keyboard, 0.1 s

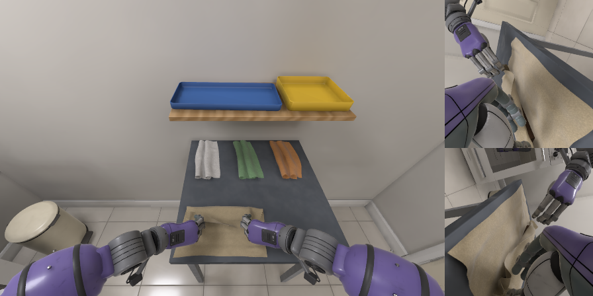R 111 588 227, 0 75 66, -100 0 0, 21, tips 15 29 124, 21 65 125, 4 65 125, -13 66 122. L -107 588 225, -1 75 66, -100 -1 -1, 21, tips 15 -29 124, 21 -65 125, 4 -65 125, -13 -66 122. Base. Head 0 45. Camera 631, 0 70 71, 100 0 0

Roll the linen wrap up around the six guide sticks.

R> a1 r4 k2 x1 L> r4 k2
